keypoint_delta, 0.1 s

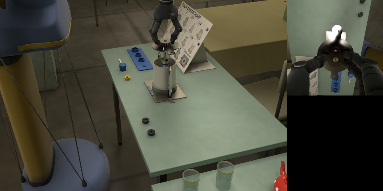R 84 607 1380, 0 100 0, -96 0 -27, 40, tips 0 -32 176, 15 31 178, -15 30 178. Base. Camera 876, -2 55 84, 100 3 0

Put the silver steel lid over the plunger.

R500505500486501497514501505t500525491i500481494m500480494 B500500500
